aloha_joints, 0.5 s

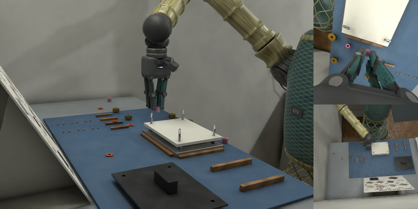R joints 137 22 46 104 -49 -64 -47, 702 -45 90, 0 0 -100, 98 20 0, 14. Torso joints 421. Base. Camera 991 931 342, -28 -93 -24, -96 28 3
[2.389, 0.379, 0.797, 1.814, -0.850, -1.117, -0.822, 0.13, 0.421, 0.000, 0.000, 0.000]

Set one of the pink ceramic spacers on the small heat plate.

[2.372, 0.210, 0.896, 1.683, -0.766, -1.170, -0.757, 0.08, 0.420, 0.000, 0.000, 0.000]
